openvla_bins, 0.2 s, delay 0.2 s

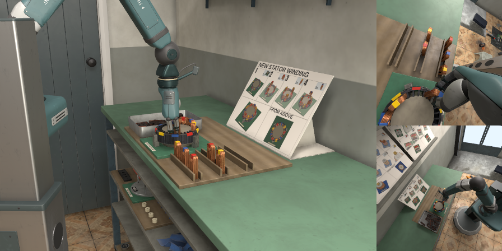R -44 -2 1210, 5 59 81, -6 81 -59, 7, tips 15 35 124, 23 57 125, 6 57 125. Base. Camera 462, -1 -96 -29

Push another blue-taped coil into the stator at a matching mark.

129 128 131 128 128 128 0 128 128 128 128 128 128 128 128 128 128 128 128
